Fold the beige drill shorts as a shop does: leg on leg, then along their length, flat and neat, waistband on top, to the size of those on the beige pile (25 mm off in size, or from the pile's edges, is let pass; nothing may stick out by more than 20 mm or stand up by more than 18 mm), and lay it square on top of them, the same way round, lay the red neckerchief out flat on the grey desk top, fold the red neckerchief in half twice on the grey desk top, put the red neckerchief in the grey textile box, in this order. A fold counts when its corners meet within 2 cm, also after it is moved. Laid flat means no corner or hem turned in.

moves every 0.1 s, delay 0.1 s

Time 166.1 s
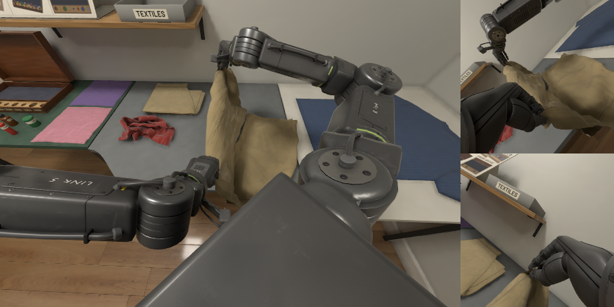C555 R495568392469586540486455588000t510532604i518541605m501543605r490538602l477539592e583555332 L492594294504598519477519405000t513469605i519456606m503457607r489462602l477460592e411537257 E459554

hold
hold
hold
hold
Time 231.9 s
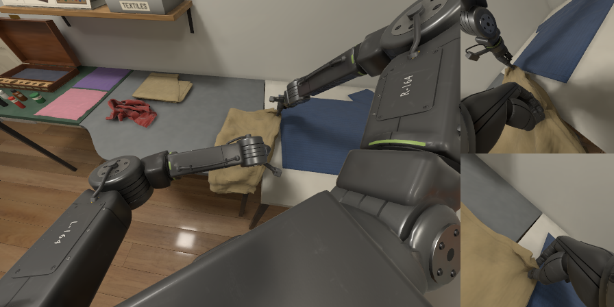C555 R559622392495600503517498599000t513531605i514543605m505538552r491536547l482535543e581525321 L531625325500600500450501414000t515462602i517451604m507455606r489458602l477456592e446579284 E474554

R504516498498502497500 L504512498e507515494
R504514498498502497500 L503510498e506514494
R503509498 L502507498e505510496
hold
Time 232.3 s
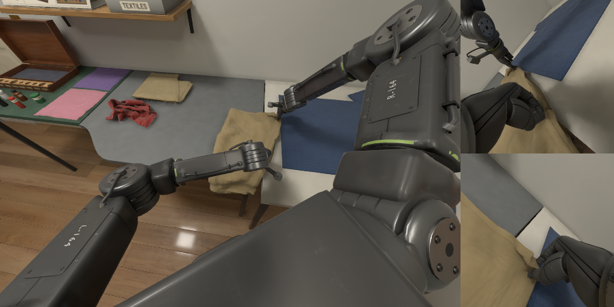C555 R561629392499600501519500598000t513531605i514543605m505538552r491536547l482535543e578528324 L533629325501600500450500414000t515462602i517451604m507455606r489458602l477456592e448585282 E474554

hold
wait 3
R500500499 L500500499
hold
L500501498
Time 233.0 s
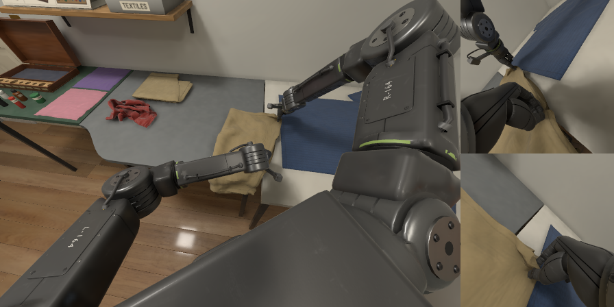C555 R562630392500600500520500598000t513531605i514543605m505538552r491536547l482535543e578529324 L533630324501600500450501414000t515462602i517451604m507455606r489458602l477456592e448586281 E474554

hold
L499501499
hold
R500500499 L499501499
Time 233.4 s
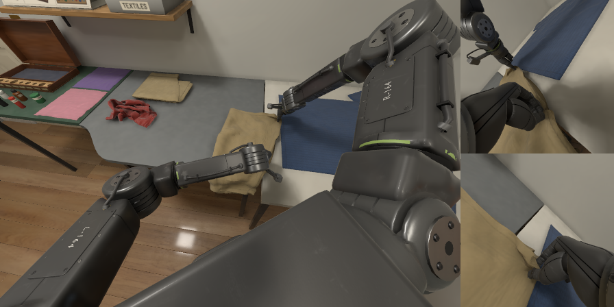C555 R562630392500600500520500598000t513531605i514543605m505538552r491536547l482535543e578529324 L533631324501600500450501414000t515462602i517451604m507455606r489458602l477456592e448586281 E474554

hold
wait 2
Ri508467478 Lt503474484
Rt503525488i505478488m500499502r500500501l500500501 Lt501484491i500507497m497506496r500495501l499495500
Rt500500498i500502499m500498506r500498505l501499505 Lt499505500i500495500m496492499r500490501l499490501
